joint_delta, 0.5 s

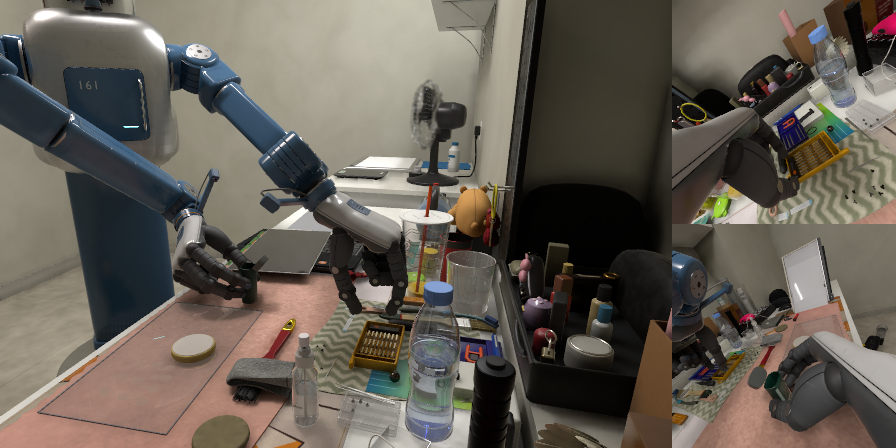R joints 88 -1 -131 105 -164 87 21, 685 176 798, 58 60 -55, 72 -70 0, 32, tips 22 39 176, 34 91 178, 9 92 177, -14 59 81, -31 59 73. L joints 49 25 -42 77 5 -91 70, 919 326 812, 7 8 -99, -70 -71 -11, 22, tips 21 -36 177, 22 -96 178, 8 -62 106, -14 -57 94, -31 -55 84. Torso joints 336. Camera 1448 -48 1142, -83 47 -28, 49 87 0

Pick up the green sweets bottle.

R510503509512512508496485t501511497i498494498m500495498r500502499l500500500 L500500500500500500500501t500500500i501500500m500500500l500500500
